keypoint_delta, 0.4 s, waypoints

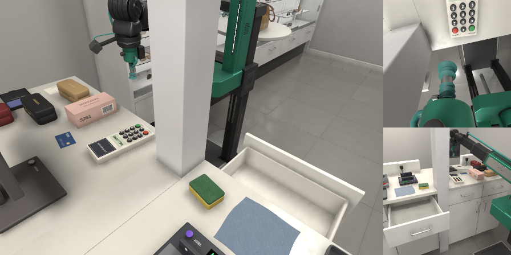R -164 312 663, 0 100 0, -74 0 67, 40. Camera 1507, 3 60 80, 100 -4 0

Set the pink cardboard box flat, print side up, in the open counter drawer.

R485510512
